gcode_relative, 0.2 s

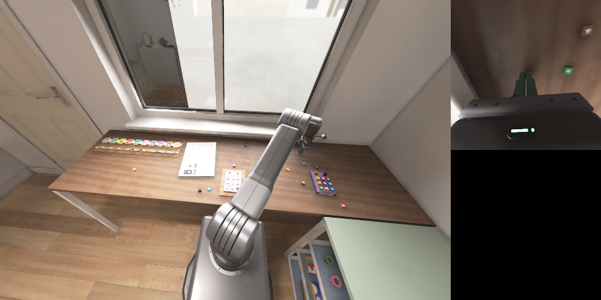R 672 -427 24, 1 0 -100, -100 1 -1, 3. Base. Camera -86 6 739, 71 7 -70, 10 -100 0

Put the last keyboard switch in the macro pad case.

G91 G1 X-0.1 Y-0.1 Z6.3 A0.0 B0.0 C0.0 S0.0
